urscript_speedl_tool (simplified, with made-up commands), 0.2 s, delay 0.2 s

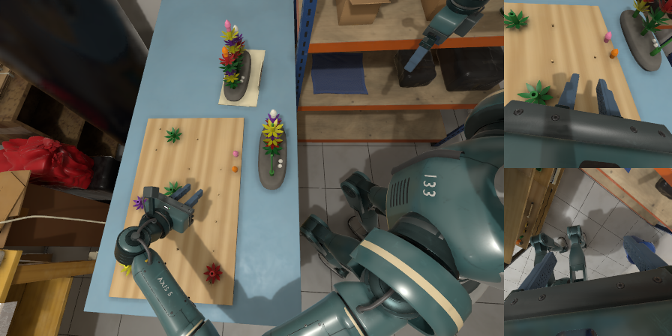R 404 481 472, 0 100 0, 74 0 68, 110. L -217 600 149, 33 64 69, 91 -1 -42, 30. Base. Camera 681, -8 94 33, 100 9 0

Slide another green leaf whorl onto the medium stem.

right: speedl(in_tool([0.000, 0.000, 0.000, 0.00, 0.00, 0.00]), a=5)
right: rq_move(0)
left: speedl(in_tool([-0.057, -0.152, -0.048, 0.22, 0.02, -0.20]), a=5)
left: rq_move(186)
set_base([0.000, 0.000, 0.00])
